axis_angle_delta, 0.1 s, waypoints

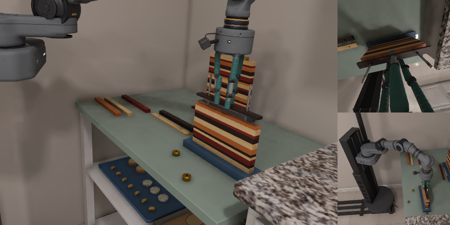R 671 -178 195, -1 0 -100, 78 -63 -1, 32. Base. Camera 312 -924 442, 24 91 -34, 97 -23 5

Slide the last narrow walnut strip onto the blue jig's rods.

position: 0.0 0.0 -1.8; rotation: 0.08 -0.99 0.14 0.6; gripper: 2.5
base: 0.0 0.0 0.0
